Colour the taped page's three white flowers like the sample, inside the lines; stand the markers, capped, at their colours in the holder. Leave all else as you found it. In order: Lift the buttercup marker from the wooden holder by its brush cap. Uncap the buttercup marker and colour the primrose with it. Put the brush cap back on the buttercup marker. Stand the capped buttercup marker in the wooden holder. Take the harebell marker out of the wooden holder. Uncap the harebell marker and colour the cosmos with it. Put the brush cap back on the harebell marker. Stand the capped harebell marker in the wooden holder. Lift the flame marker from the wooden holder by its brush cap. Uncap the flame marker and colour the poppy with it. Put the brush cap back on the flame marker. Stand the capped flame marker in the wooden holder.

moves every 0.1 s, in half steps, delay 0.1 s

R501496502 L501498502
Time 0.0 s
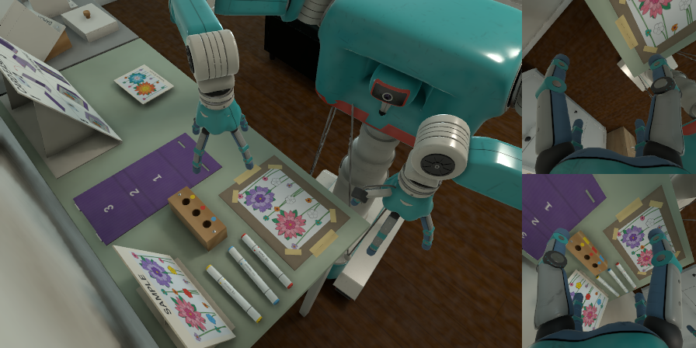C554 R483636360500600501578500438126t500427623i572500623m500572623r428500623e467593430 L565644321500600500421500562126t500573623i573500623m500427623r427500623e633600300

Li502500499r498500499
Li508500496r492500496
Li514500492r486500492
R503498501 Li519500488r481500488
Li514500491r486500491
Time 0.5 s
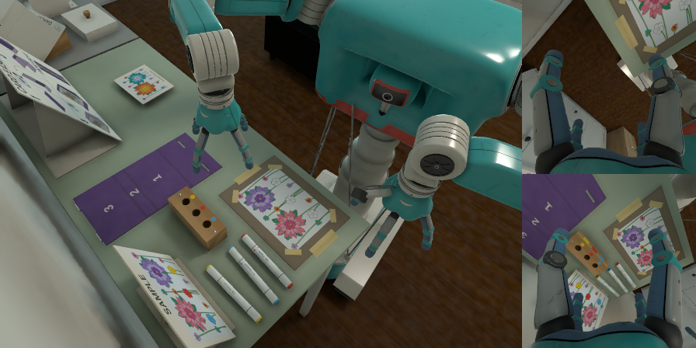C554 R483636360500600501578500438126t500427623i572500623m500572623r428500623e467592430 L565644321500600500421500562126t500573623i585500616m500427623r415500616e632600300

Li511500492r489500492
Li505500496r495500496
Li503500497r497500497
Rt500501500i499500500m500499500r501500500 L503496501t500499500m500501500
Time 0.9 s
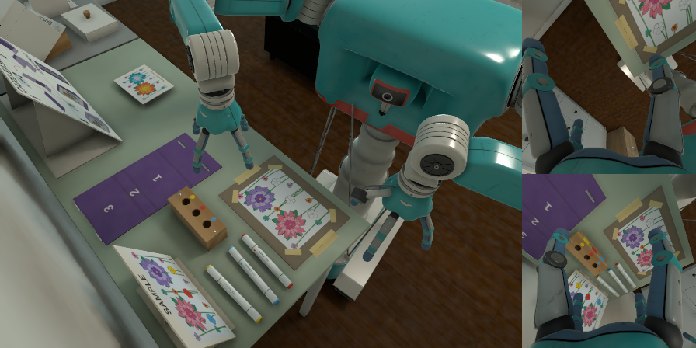C554 R483636360500600501578500438126t500427623i572500623m500572623r428500623e467593430 L565644321500600500421500562126t500573623i595500609m500427623r405500609e632600300

R500496506500504500500t500509500i491500500m500491500r509500500 L506492498t500491500m500509500
R501494516500510500500t500512500i488500500m500488500r512500500 L513488496t500488500m500512500
R502490533500520500500t500511499i489500499m500489499r511500499 L530478488t500489500i501500500m500511500
R503484549500534500500t500508499i490500499m500490499r510500499 L546464479t500492500m500511500
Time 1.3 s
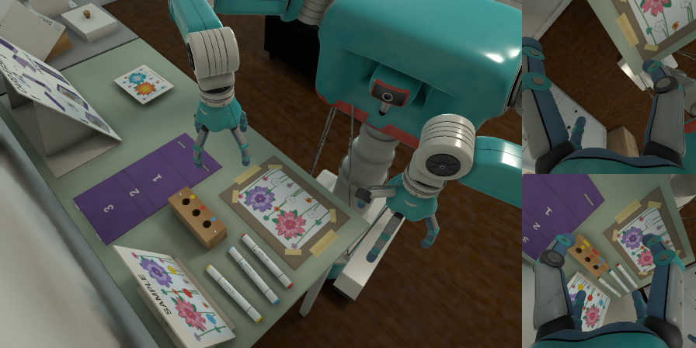C554 R483635365500600501570501429106t500440623i559500623m500559623r441500623e465592433 L569641319500600500421500562107t500560624i597500608m500440623r404500608e636599299

R504480564500544500500t500506500i489500500m500489500r511500500 L558454473t500494500m500511500
R503480573500548500500t500505500i488500500m500488500r512500500 L566452470t500495500m500511500
R503480575500550500500t500505500i488500500m500488500r512500500 L564454471t500495500m500511500
R503478575500552500500t500506500i488500500m500488500r512500500 L555460474t500494500m500511500
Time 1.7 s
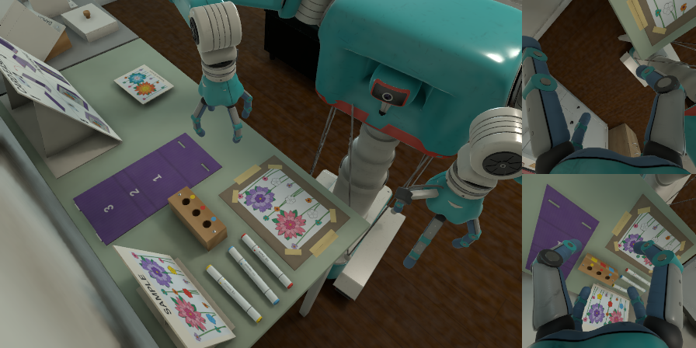C554 R484631380500600500540500409086t500447623i546500623m500546623r454500623e462589446 L583632313500600500421500561087t500553624i597500608m500453624r404500608e650594300

R503480568499548498500t500508500i488500500m500488500r512500500 L540470481t500492500m500511500
R500484559499540498500t500509500i488500500m500488500r512500500 L525478488t500492500m500512500
R502488544500530500500t500509500i488500500m500488500r512500500e502486544 L513488496t500492500m500512500
R503490528500518500500t500511500i495500500m500495500r505500500 L506494498t500493500m500513500
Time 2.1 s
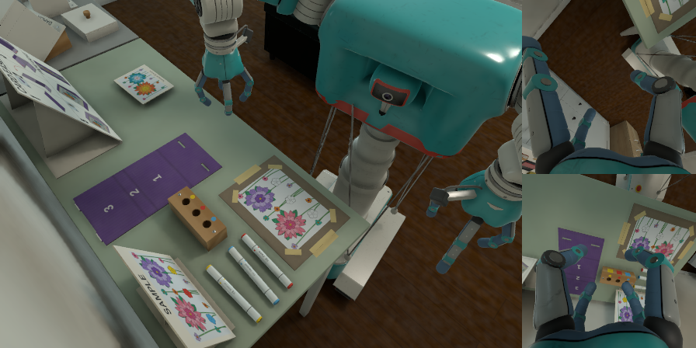C554 R484629391500600500516500401064t500456623i534500623m500534623r466500623e461586459 L587628311500600500421500562067t500545624i597500608m500465624r404500608e656593301

R501492515500510500500t500512500i495500500m500495500r505500500 Lt500489499m500513499
R500496506t500512500i497500500m500497500r503500500 Lt500488499m500506499
Rt500503499i492500498m500492498r508500498 Lt500488500m500505500
Rt500509497i481500494m500481494r519500494 Lt500488500m500503500
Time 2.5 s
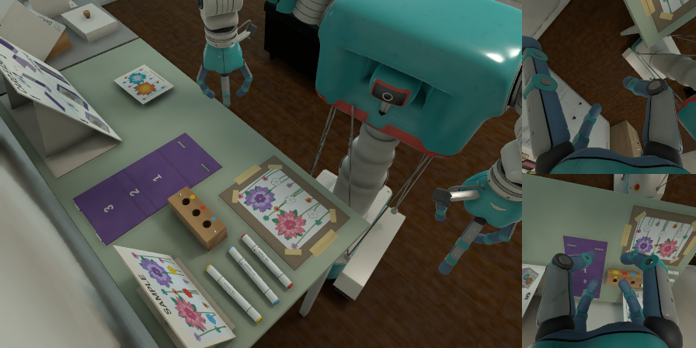C554 R484628393500600500511500401046t500469623i528500623m500528623r472500623e462586461 L587628310500600500421500562043t500531623i597500608m500475623r404500608e656593301

Rt500503499i497500499m500497499r503500499 Lt500498499m500507498
Rt500509498i492500497m500492497r508500497 Lt500490496i497500502m500518493r501500502
Rt500498502i510500503m500510503r490500503 Lt500497499i499500500m500504499r499500500
R503496501 L501494504t500491498i498500501m500508497r502500502
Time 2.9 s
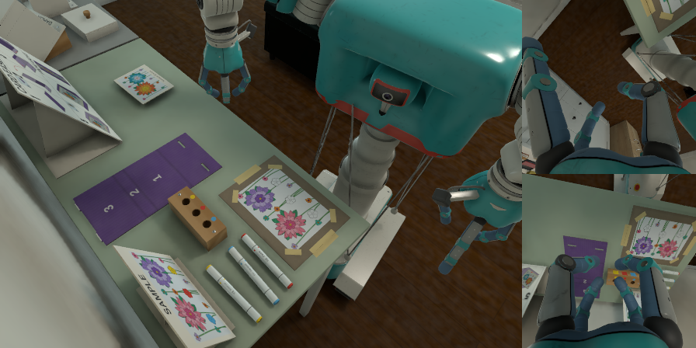C554 R484628393500600500511500401031t500475621i520500620m500520620r480500620e462586461 L587628310500600500421500562022t500522621i594500610m500487620r404500608e656593301

R503494501t500496502 Lt500501502i502500498m500491503r501500500
Li501500499r500500499
Lm500491503r498500499
R501498502 Li501500500r499500500
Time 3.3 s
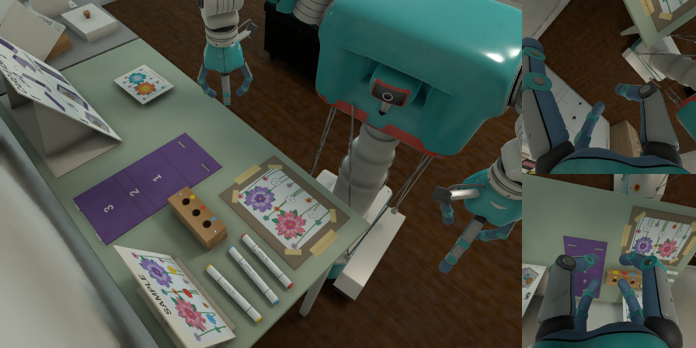C554 R484628393500600500511500401044t500471623i528500623m500528623r472500623e462585461 L587628311500600500421500562030t500522623i595500609m500479622r404500608e656592301

B500500499
Lr500500501 B502500490
B504500475
R499498503 B507499458
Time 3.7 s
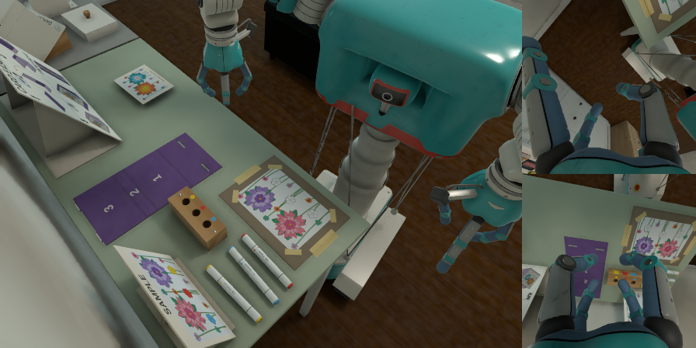C554 R483628395500600500508500400044t500471623i529500623m500529623r471500623e462585464 L584628310500600500423500564032t500523623i596500609m500477623r404500609e652592298

L499498503r499500499 B509498446
B510496439
R500498500 L497498499 B511495435
B512492439
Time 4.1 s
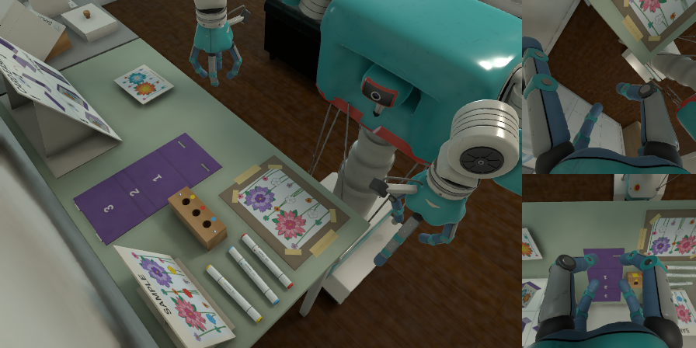C554 R476628415500600500489500401044t500471623i529500623m500529623r471500623e470585486 L559628311500600500437500578032t500523623i596500609m500477623r405500610e623592286

B512490449
B510487461
B507485473
L504498501 B504484485
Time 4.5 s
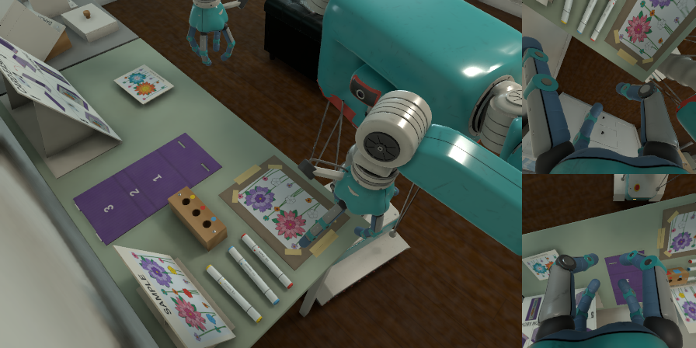C554 R473628429500600500474500403044t500471623i529500623m500529623r471500623e478585500 L538628314500600500450500586032t500523623i596500609m500477623r405500610e599592279

R504496499 L508496499
L506496500
R501498502 L501498502
hold
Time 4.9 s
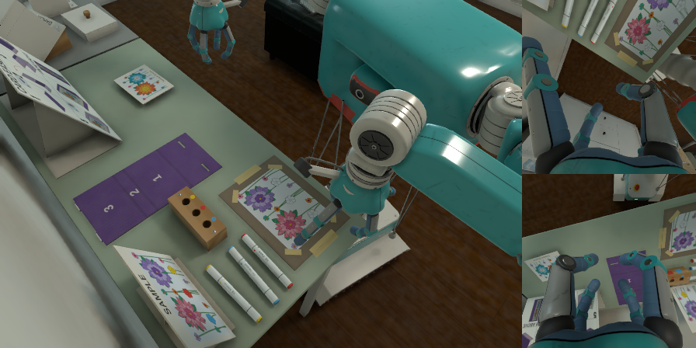C554 R473628429500600500474500404044t500471623i529500623m500529623r471500623e478585500 L539628314500600500450500587032t500523623i596500609m500477623r405500610e599592279

hold
hold
hold
R503496501
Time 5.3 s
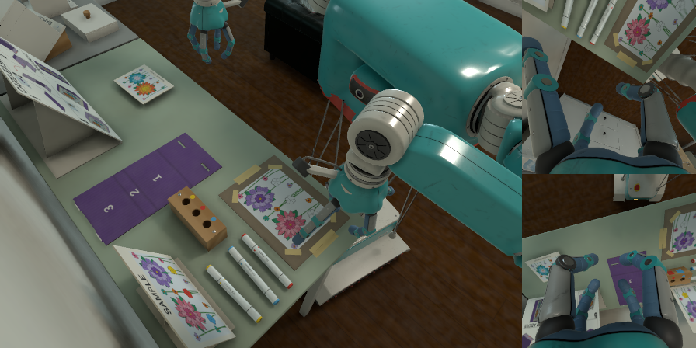C554 R473628430500600500473500404044t500471623i529500623m500529623r471500623e479585501 L538628314500600500450500587032t500523623i596500609m500477623r405500610e599592279

hold
hold
R499504496 L492504501500506500500 B500500500
R498510492 L481510500500514500500
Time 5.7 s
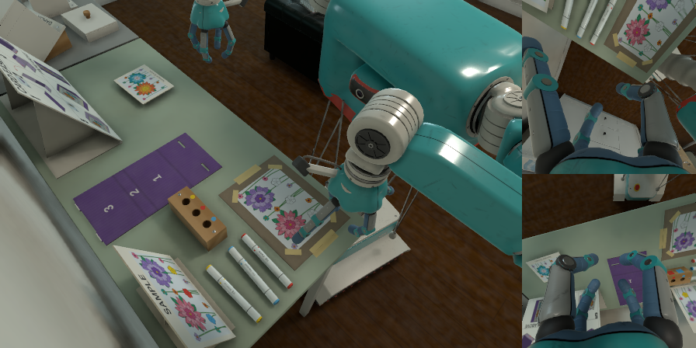C554 R474628430500600500473500404044t500471623i529500623m500529623r471500623e480586502 L538628315500600500452500588032t500523623i596500609m500477623r405500610e598593280

R500510494 L465520503499524498500
R498508488 L444532497499534498500
R497506490 L432542497499542496500
R501500497 L430542499497546499500
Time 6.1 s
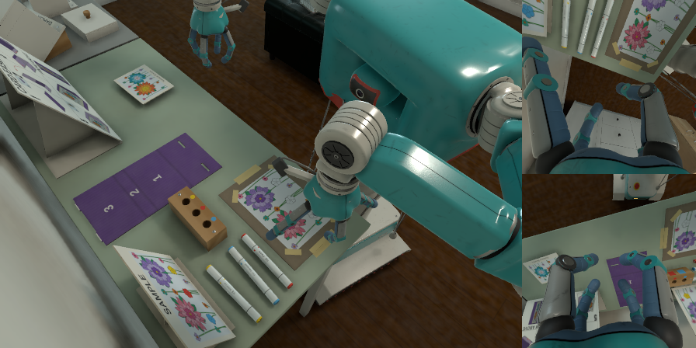C554 R473631428500600500472500404044t500471623i529500623m500529623r471500623e479587500 L524636314502600499479501598032t500523623i596500609m500477623r405500610e587598282

L429542500497548499500
L426544499499548498500
L424546499499548498500
R501496504 L425544501499548498500
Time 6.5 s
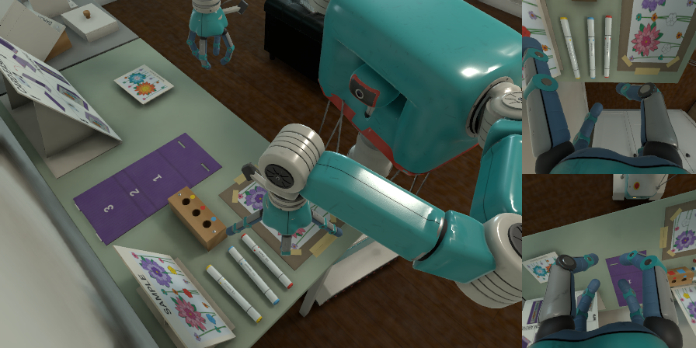C554 R473631427500600500473500404044t500471623i529500623m500529623r471500623e478587499 L508647313504600498514502599032t500523623i596500609m500477623r405500610e574604288

L425542501499548498500
L422542500499550498500
R503498501 L422544500499550496500
L426542499499548496500
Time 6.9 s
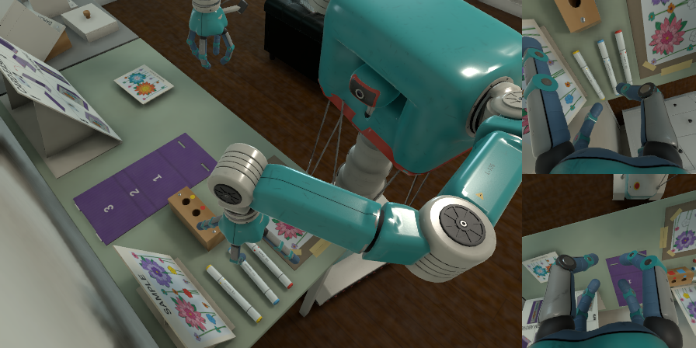C554 R473631428500600500473500404044t500471623i529500623m500529623r471500623e478587499 L493656312506600496545501589032t500523623i596500609m500477623r405500610e560608299

L437536499499542498500
L447530498500534500500
L464520499500524500500
L479510500498514501500
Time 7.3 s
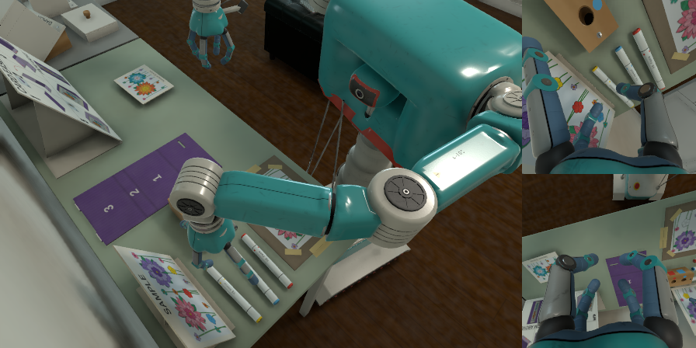C554 R473631428500600500473500404044t500471623i529500623m500529623r471500623e478587499 L481663312507600495566499575032t500523623i596500609m500477623r405500610e550611311

L491502499498506501500
L497498499500502500500
hold
hold
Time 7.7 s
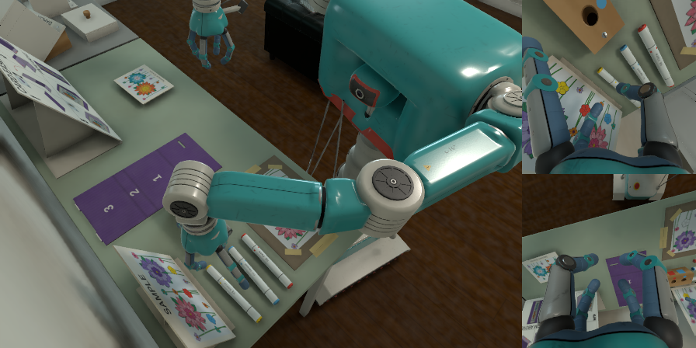C554 R473631428500600500473500404044t500471623i529500623m500529623r471500623e478587499 L480664312507600494569499573032t500523623i596500609m500477623r405500610e549611314

L503506501
L500516500
L497534499
L497548499500502500500
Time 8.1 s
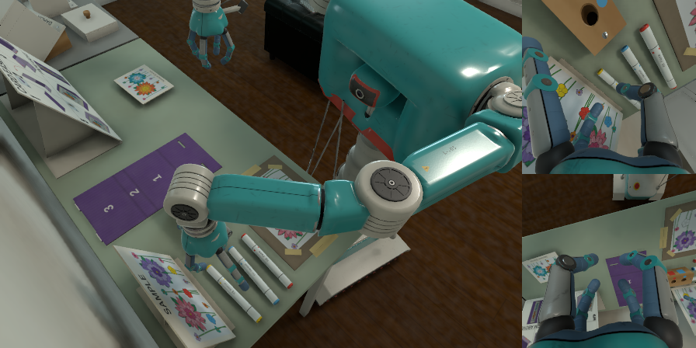C554 R473631428500600500473500404044t500471623i529500623m500529623r471500623e478587499 L479669311507600494568500573032t500523623i596500609m500477623r405500610e548613315

L498558501
L500554500
L501540502
L502522499
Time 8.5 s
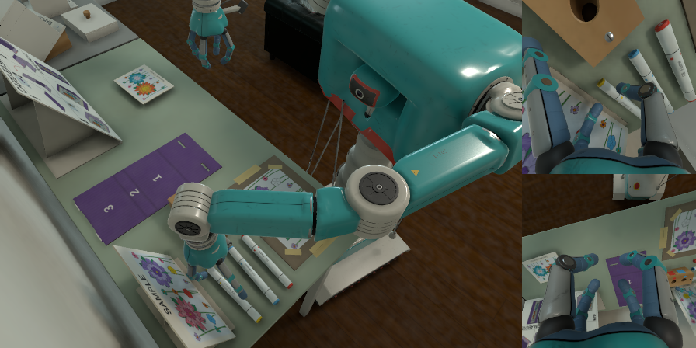C554 R473631428500600500473500404044t500471623i529500623m500529623r471500623e478587499 L479679311507600494569499572032t500523623i596500609m500477623r405500610e548619317

L502508499
hold
L501498502
hold
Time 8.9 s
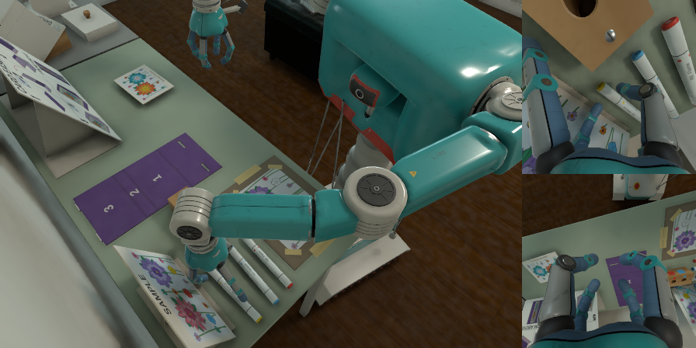C554 R473631428500600500473500404044t500471623i529500623m500529623r471500623e478587499 L479681311507600494569500572032t500523623i596500609m500477623r405500610e547620317

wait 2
L503500501
L503506501
L502510499
L501508502
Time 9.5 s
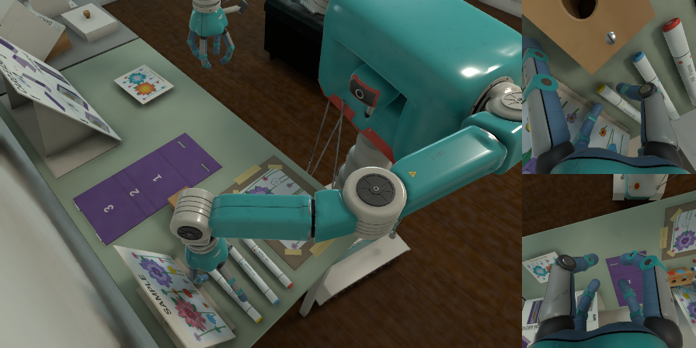C554 R473631428500600500473500404044t500471623i529500623m500529623r471500623e478587499 L479682311507600494569499572032t500523623i596500609m500477623r405500610e547621318

L501508502
L500508500
L502508499
L503508501
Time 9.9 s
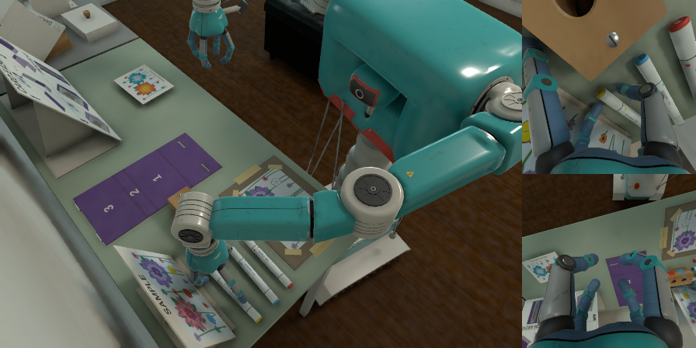C554 R473631428500600500473500404044t500471623i529500623m500529623r471500623e478587499 L479685311506600494569500572032t500523623i596500609m500478623r405500610e547622318

L503496501
hold
hold
hold
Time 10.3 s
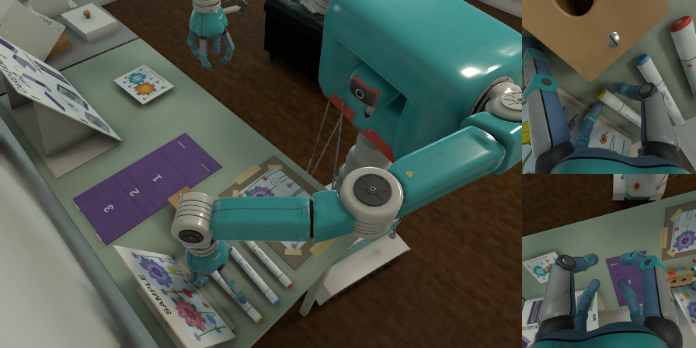C554 R473631428500600500473500404044t500471623i529500623m500529623r471500623e478587499 L479685311507600494569500572032t500523623i596500609m500477623r405500610e547622318

hold
hold
Lt500496500m500504500r499500499
hold
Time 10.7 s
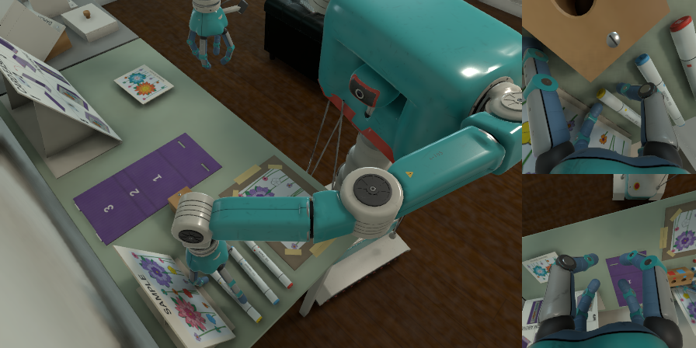C554 R473631428500600500473500404044t500471623i529500623m500529623r471500623e478587499 L479685311507600494569500572031t500522623i596500609m500478623r405500610e547622318

Lt500496500m500505500
Lt500496500m500505500
Lt500496500m500505500
Lt500496500m500505500
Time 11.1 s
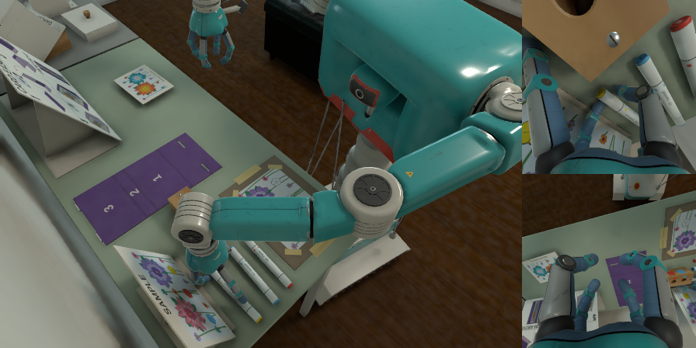C554 R473631428500600500473500404044t500471623i529500623m500529623r471500623e478587499 L479685311507600494569500572021t500517623i596500609m500482623r405500610e547622318

Lt500496500m500505500
Lt500496500m500505500
Lt500496500m500505500
Lt500495497m500509495r499500499
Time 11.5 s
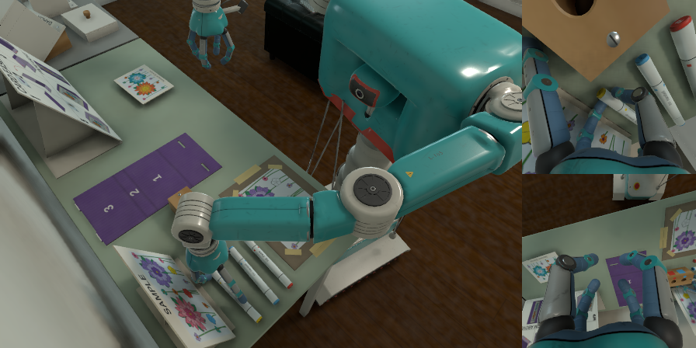C554 R473631428500600500473500404044t500471623i529500623m500529623r471500623e478587499 L479684311506600494569500572013t500513623i596500609m500486624r405500610e547622318

Lt500486491i498500502m500521486r501500501
Lt500479484i495500504m500531475r504500503
L501492502t500478484i493500505m500530476r506500505
L501480502t500478485i494500504r506500504
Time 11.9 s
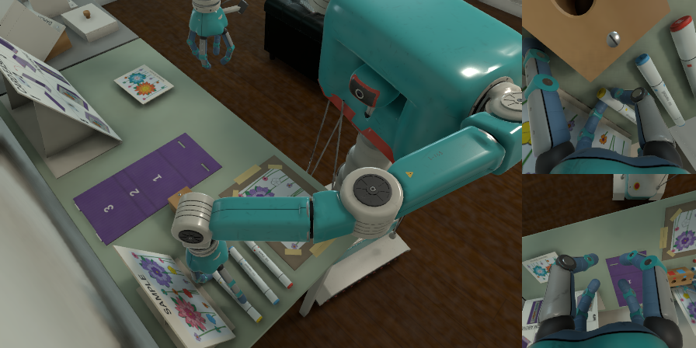C554 R473631428500600500473500404044t500471623i529500623m500529623r471500623e478587499 L479685311507600494569500572009t500511622i593500612m500489622r408500612e547622318

L503462501501496502500i495500504r505500504
L507440502503486503500t500479486i494500504r505500504
L513430506508474506500r506500504
L518446511511462509500i494500503r503500502
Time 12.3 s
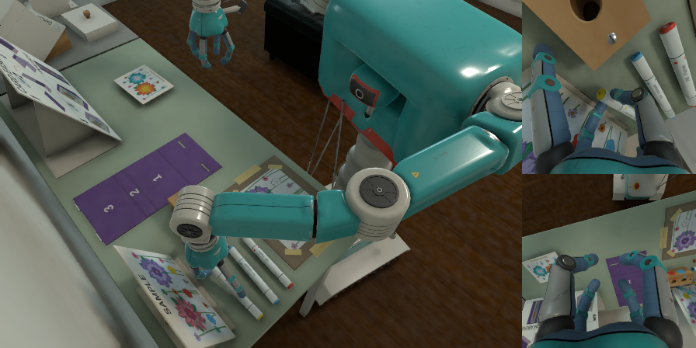C554 R473631428500600500473500404044t500471623i529500623m500529623r471500623e478587499 L480675312505600496564499577009t500511622i586500617m500489622r414500617e550617312

L523466513514452510500i494500503
L526478515516448510500i494500503r501500500
L526478517518448509500i494500503
L526476515520448508500
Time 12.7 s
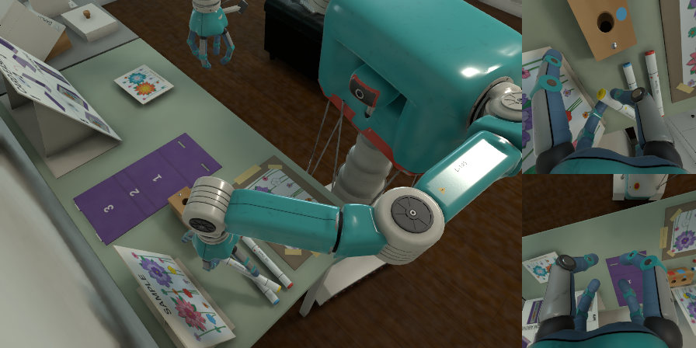C554 R473631428500600500473500404044t500471623i529500623m500529623r471500623e478587499 L485668316495600509529493596009t500511622i578500621m500489622r418500619e559616301

L526476515521448506500r504500502
L524476515522448503500
L524478515524450503500r505500502
L526478515523450501500
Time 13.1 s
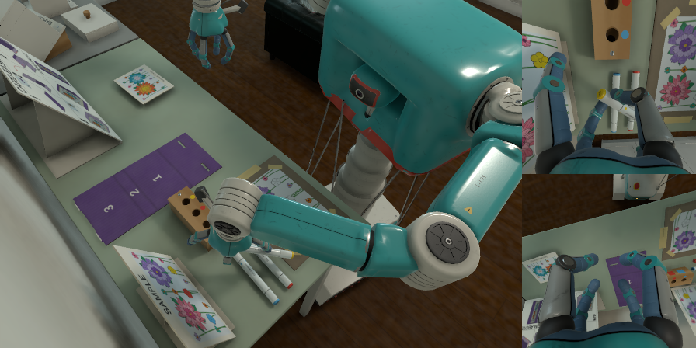C554 R473631428500600500473500404044t500471623i529500623m500529623r471500623e478587499 L489664319487597519496480598009t500511622i576500622m500489622r421500620e568618293

L524476515523450501500r503500501
L524476515527450498500
R503496497 L526478515528452495500
R506490487497498499500 L524478515528454495500
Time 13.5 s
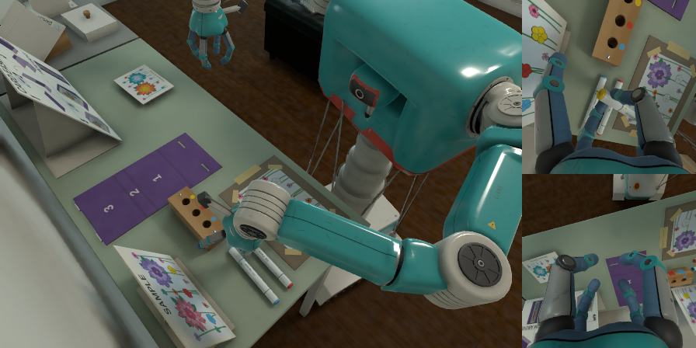C554 R473631428500600500473500404044t500471623i529500623m500529623r471500623e478587499 L494660322477592531461463584009t500511622i576500622m500489622r424500621e576619287

R510480474492498496500 L524478515530454495500
R518468450489496491500 L526476515531454492500
R525458429484494488500 L526476515532456490500
R529452415481494487500 L523478513532456490500
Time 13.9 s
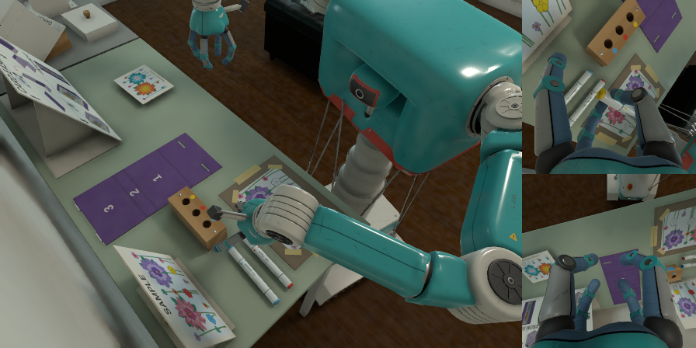C554 R476626419505600494475495403044t500471623i529500623m500529623r471500623e476586492 L499655326469586541434449556009t500511622i576500622m500489622r424500621e584621283

R532450412481494485500 L524478515534456489500
R534446409478492484500e494488435 L526478515534458487500
R534446409479492486500 L526478515536460486500
R532448410479494486500 L524478515537462486500
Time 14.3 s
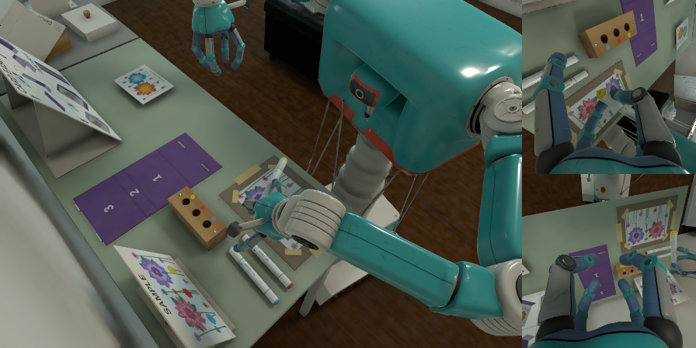C554 R483615399517596479479483404044t500471623i529500623m500529623r471500623e475584478 L503651329461577550418446518009t500511622i576500622m500489622r424500621e593622279

R531448408477494487500 L524478515539464483500
R531448408477494487500 L524478515539464483500
R532448410477494488500 L526478517538464481500
R534452409477492488500e512492433 L526478515540468481500
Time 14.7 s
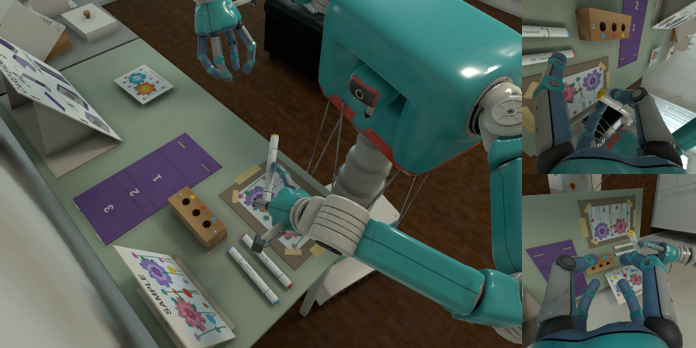C554 R490604379528590465481470407044t500471623i529500623m500529623r471500623e475583463 L508647333453566559412456480009t500511622i576500622m500489622r424500621e601623277

R535464413479494488500 L524478515542470480500
R534498430487496492500 L524478515541470478500
R528526451492498496500 L524478515539472479500
R520528472 L519480515536478482500
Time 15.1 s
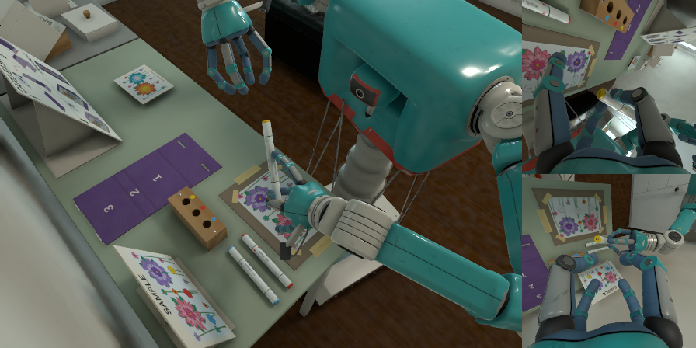C554 R497601362536583457482460410044t500471623i529500623m500529623r471500623e478584451 L513642336448554566416481449009t500511622i576500622m500489622r424500621e609624276

R513518487 L516484512529482486500
R505506496 L513488506518488490500
L508492504511494494500
L503496503506498498500
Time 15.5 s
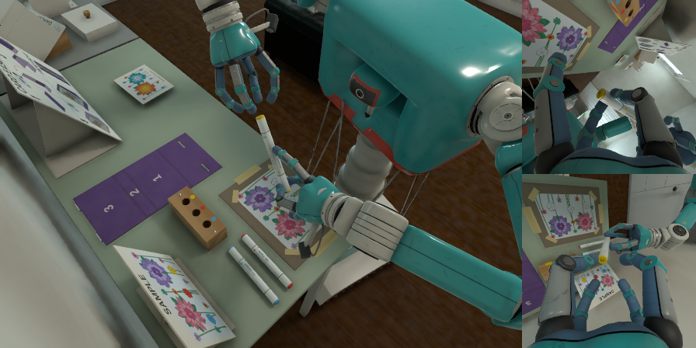C554 R499604359536582456482459410044t500471623i529500623m500529623r471500623e478586450 L516639338444546569422500437009t500511622i576500622m500489622r424500621e613624276

R503498501
R503498501
hold
hold
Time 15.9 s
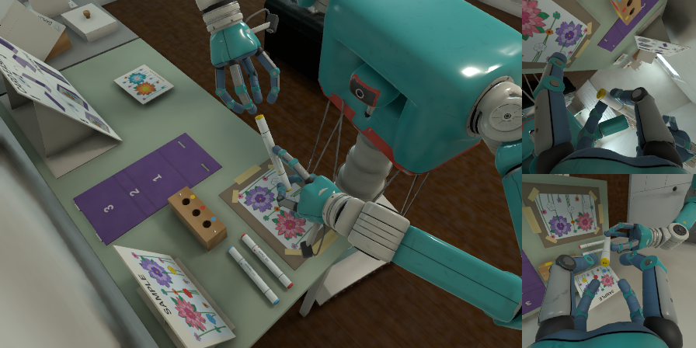C554 R499604359536582456482459410044t500471623i529500623m500529623r471500623e477586450 L516639338444545569422500437009t500511622i576500622m500489622r424500621e613624276

Li497500500r491500495
Li489500504r486500492
Li486500505r487500492
Li486500504r487500491
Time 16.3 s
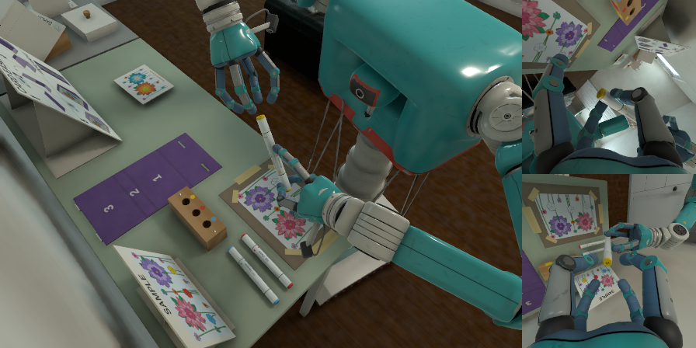C554 R499604359536582456482459410044t500471623i529500623m500529623r471500623e477586450 L516639338444545569422500437009t500511622i570500624m500489622r415500616e613624276

Lr489500491
Li494500500
Li495500500
Li495500500
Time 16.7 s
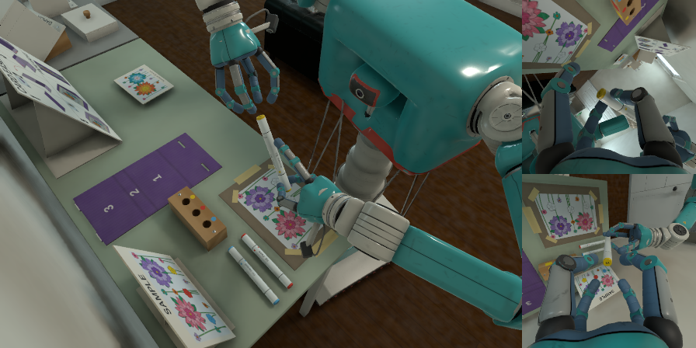C554 R499604359536582456482459410044t500471623i529500623m500529623r471500623e477586450 L516639338444545569422500437009t500511622i557500626m500489622r403500607e613624276

hold
hold
hold
R504504499
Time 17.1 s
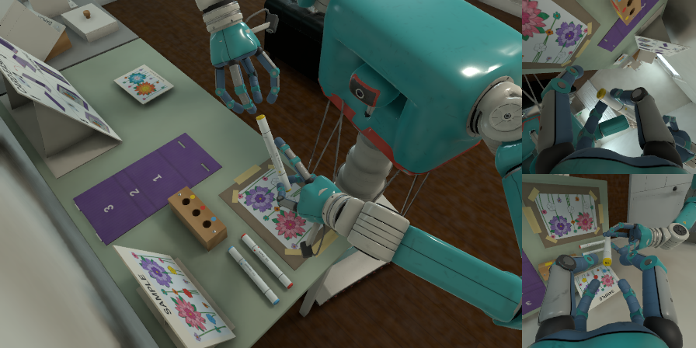C554 R499604359536582456482459410044t500471623i529500623m500529623r471500623e477586450 L516639338444545569422500437009t500511622i554500626m500489622r402500607e613624276

R504512494
R509526489499500503500
R515538482499502503500
R522548476
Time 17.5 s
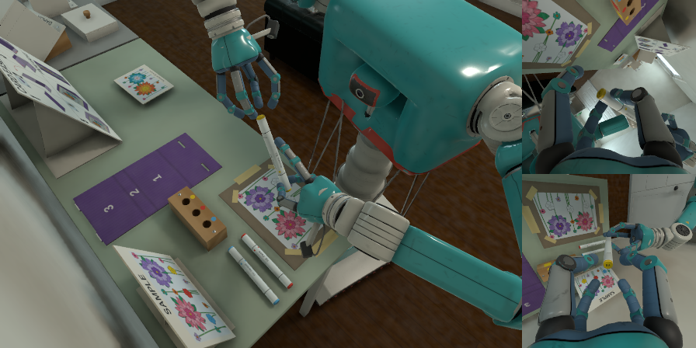C554 R501610356535582455482459411044t500471623i529500623m500529623r471500623e477589449 L516639338444545569422500437009t500511622i554500627m500489622r402500607e613624276

R524550471e502520480
R523548474e503518478
R520540477e503514484 L503496501
R514528485e502514487
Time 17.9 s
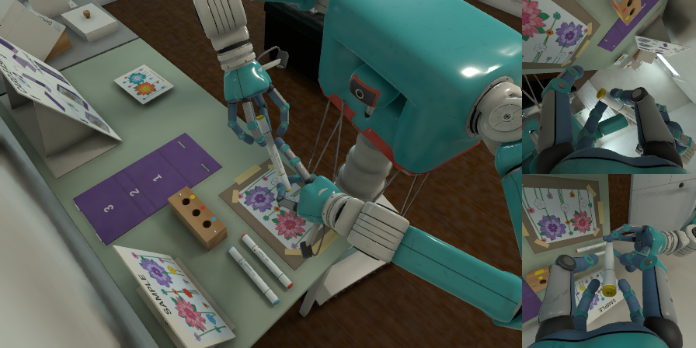C554 R506621350535582455482459411044t500471623i529500623m500529623r471500623e478593444 L516639338444545569422500437009t500511622i554500627m500489622r402500607e613624276

R510516491e501510491
R505506496
hold
hold
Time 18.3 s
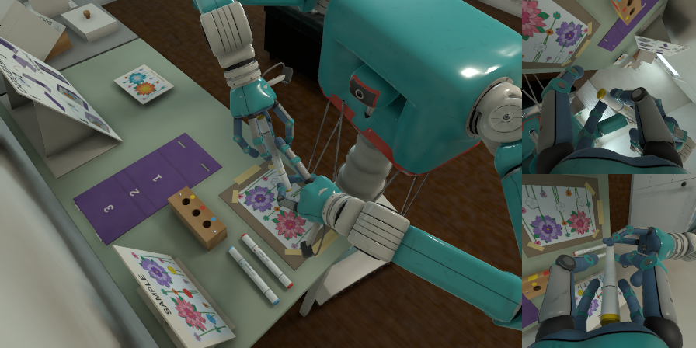C554 R507624349535582455482459411044t500471623i529500623m500529623r471500623e478594443 L516639338444545569422500437009t500511622i554500627m500489622r402500607e613624276

hold
R502500499t500505500i496500500m500496500r504500500
R506504498i495500500m500495500r505500500
R507508496500498500500t500505500
